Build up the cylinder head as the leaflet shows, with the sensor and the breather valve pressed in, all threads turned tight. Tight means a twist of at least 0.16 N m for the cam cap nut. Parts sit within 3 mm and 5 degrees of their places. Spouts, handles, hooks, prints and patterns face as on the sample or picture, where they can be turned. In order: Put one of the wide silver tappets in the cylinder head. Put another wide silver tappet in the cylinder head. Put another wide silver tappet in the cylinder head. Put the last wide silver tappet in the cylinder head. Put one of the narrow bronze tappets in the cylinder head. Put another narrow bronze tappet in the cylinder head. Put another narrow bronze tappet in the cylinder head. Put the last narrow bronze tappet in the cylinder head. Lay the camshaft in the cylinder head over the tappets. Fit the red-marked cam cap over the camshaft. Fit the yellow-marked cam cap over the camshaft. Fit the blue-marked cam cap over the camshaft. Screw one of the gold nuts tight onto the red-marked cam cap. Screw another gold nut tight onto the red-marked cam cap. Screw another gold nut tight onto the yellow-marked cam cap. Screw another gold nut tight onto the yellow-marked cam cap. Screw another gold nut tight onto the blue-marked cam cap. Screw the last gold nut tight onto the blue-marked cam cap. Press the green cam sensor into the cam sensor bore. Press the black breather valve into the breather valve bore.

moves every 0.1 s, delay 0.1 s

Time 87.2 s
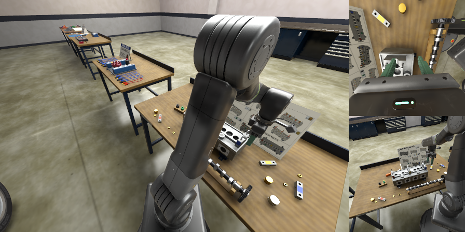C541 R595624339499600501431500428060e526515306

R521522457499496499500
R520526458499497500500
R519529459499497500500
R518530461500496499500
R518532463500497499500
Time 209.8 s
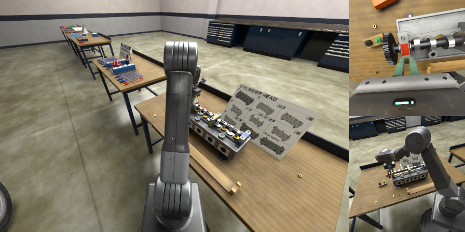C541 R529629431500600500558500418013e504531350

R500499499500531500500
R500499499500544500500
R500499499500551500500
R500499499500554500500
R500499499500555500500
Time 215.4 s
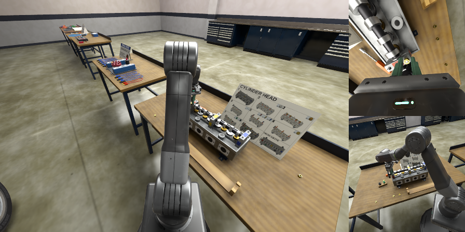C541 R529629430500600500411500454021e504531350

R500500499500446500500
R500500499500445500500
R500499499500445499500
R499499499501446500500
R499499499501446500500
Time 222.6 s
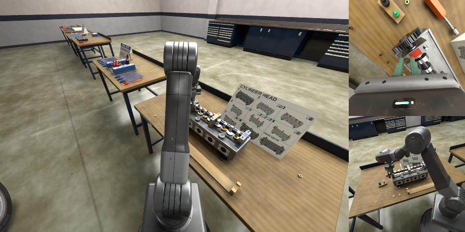C541 R529630431500600500600500510021e504531350

R499499499500499500500
R499500499500493500500
R500500498500486500500
R500500498500478500500
R500499499500470500500
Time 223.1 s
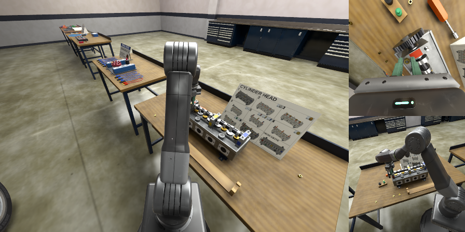C541 R529630430500600500597500525021e504531350

R500499499500460500500
R500499499500452500500
R500499499500447500500
R499499499500445500500
R499500499500445500500
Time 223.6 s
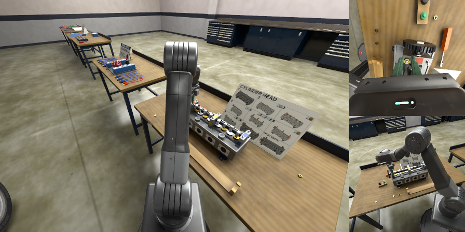C541 R529630430500600500545500590021e504531350

R500500499500446500500
R500499499500446501500
R500499499500445501500
R500499499500445500500
R499499499500446500500
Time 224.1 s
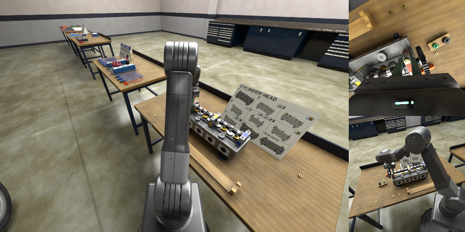C541 R529630430500600500445500583021e504531350

R499499499500446500500
R500500499501445500500
R500500499501445500500
R500499499500446500500
R500499499500446500500
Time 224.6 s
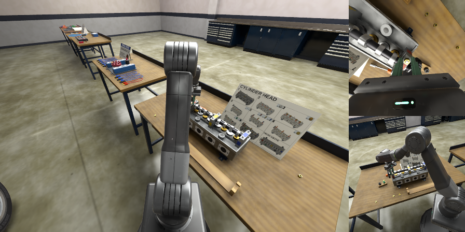C541 R529630430500600500400500494021e504531350

R500499499500445500500
R499499499500445499500
R499499499501445499500
R500499499500445500500
R500499499500446500500
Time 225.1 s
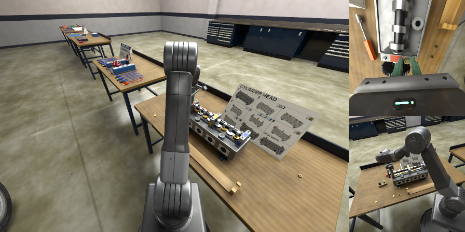C541 R529630430500600500455500411021e504531350

R500500499500446500500
R500499499500446500500
R500499499500453500500
R499499499500463500500
R499499499500478500500
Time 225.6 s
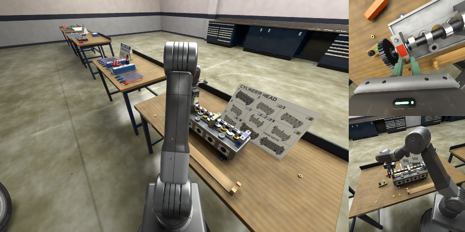C541 R529630430500600500547500412021e504531351

R500499499501492500500
hold
R500499499500500500479
hold
hold
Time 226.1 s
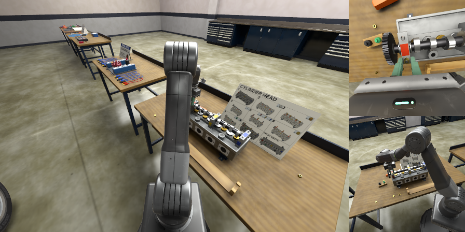C541 R529630430500600500559500419021e504531350

hold
hold
hold
R500500498500501500500
R500500498500509500500
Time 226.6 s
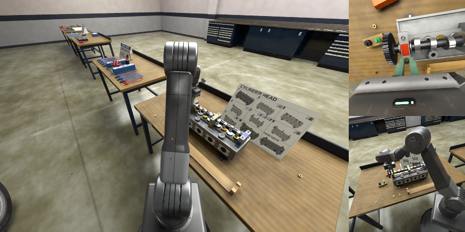C541 R529630430500600500558500419013e504531350

R500500498500519500500
R500500499500525500500
R500500499500526500500
R500500499500517500500
R500500499500507500500
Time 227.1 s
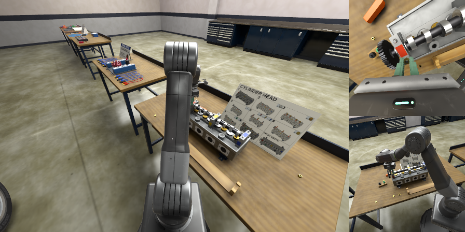C541 R529630431500600500524500403013e504531350

hold
hold
R499500499500510500500
R499500499500521500500
R500500499500530500500
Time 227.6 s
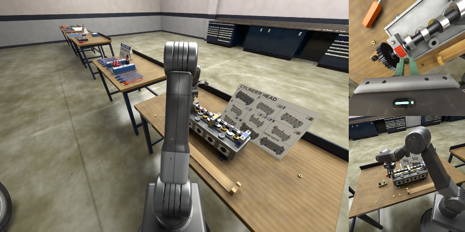C541 R529630431500600500509500400013e504531351

R500500499500535500500
R500500499500529500500
R499500499500520500500
R499499499500515500500
R500499499500514500500
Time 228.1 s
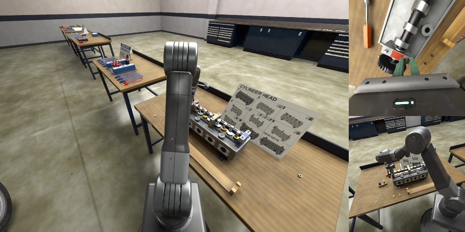C541 R529630431500600500464500407015e504531351

R500500499500513500500
R500500499500515500500
R500500499500525500500
R500500499500534500500
R500500499500538500500
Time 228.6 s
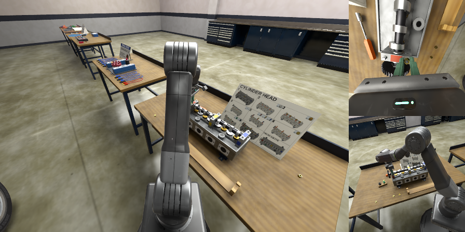C541 R529630431500600500429500430014e504531351

R499500499500539500500
R499500499500540500500
R500500499500539500500
R500500499500529500500
R500499499500519500500
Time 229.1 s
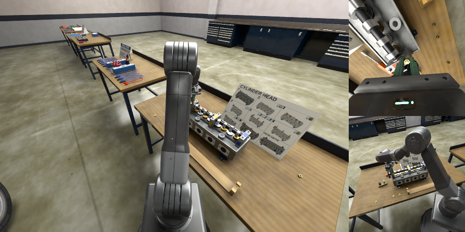C541 R529630430500600500401500489015e504531351

R500499499500515500500
R500499499500514500500
R500499499500513500500
R500499499501515500500
R500500499501524500500
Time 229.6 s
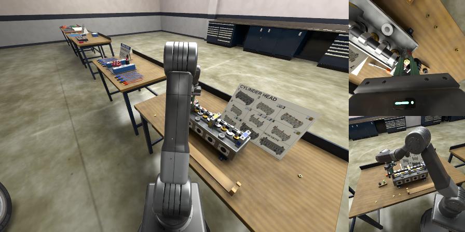C541 R529630430500600500401500517015e504531350

R500500499500534500500
R500500499500538500500
R500500499500539500500
R500500499500540500500
R500500499500539500500
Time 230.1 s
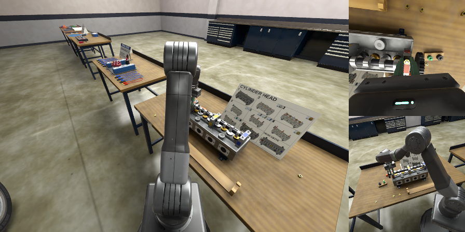C541 R529630431500600500435500576016e504531350

R500500499500529500500
R500500499500519500500
R500499499500514500500
R500499499500513500500
R500499499500513500500
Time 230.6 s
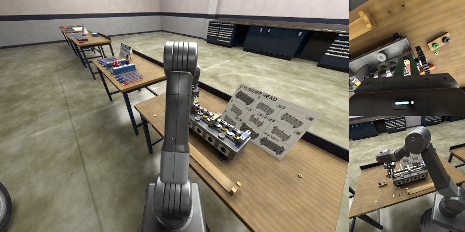C541 R529630430500600500469500595014e504531350

R500500499500515500500
R500500499500524500500
R500500499500534500500
R499500499500539500500
R499500499500538500500
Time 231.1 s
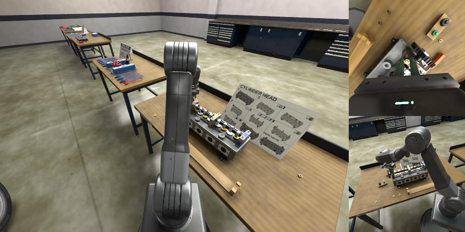C541 R529630431500600500519500598015e504531351

R500500499500529500500
R500500499500519500500
R500500499500515500500
R500500499500514500500
R500500499500513500500
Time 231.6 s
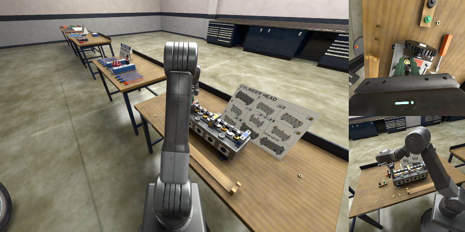C541 R529630430500600499555500583015e504531351

R499500499501515500500
R499500499501524500500
R500500499500534500500
R500500499499538500500
R500500499500538500500
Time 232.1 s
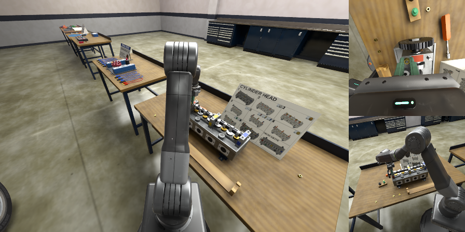C541 R529630430500600500589500546014e504531351

R500500499500533500500
R500500499500525500500
R500499499500490500500
hold
hold
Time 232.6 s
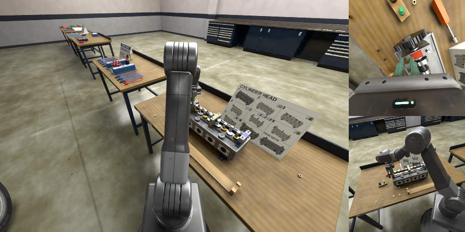C541 R529630430500600500595500531014e504531351

hold
hold
R500499499500506500500
R500499499500513500500
R500499499501516500500
R500499499501515500500
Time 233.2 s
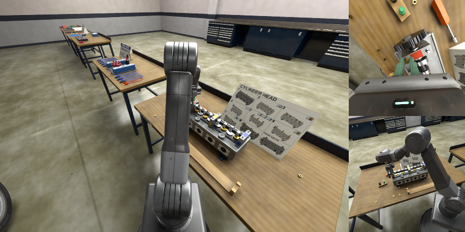C541 R529630430500600500598500520015e504531350

R500499499500509500500
hold
hold
R500499500500501500510
R500499500500501500508
hold
